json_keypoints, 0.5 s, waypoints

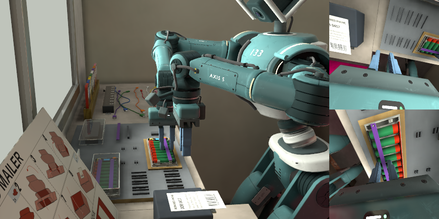R 387 38 44, 0 0 -100, 100 0 0, 19. L 370 292 133, 0 0 -100, 0 -100 0, 24. Base. Camera 517 1170 485, -10 -96 -27, -99 11 0
{"right": {"points": [386.4, 38.3, 164.0, 366.9, 38.4, 44.0, 406.3, 38.3, 44.1]}, "left": {"points": [370.0, 291.2, 252.9, 370.0, 269.5, 132.8, 370.0, 313.7, 132.9]}, "base": [0.0, 0.0, 0.000]}

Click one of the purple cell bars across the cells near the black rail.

{"right": {"points": [389.5, 33.0, 173.3, 369.9, 32.9, 53.2, 409.3, 32.7, 53.3]}, "left": {"points": [369.9, 291.2, 252.6, 370.0, 269.5, 132.5, 370.0, 313.7, 132.7]}}
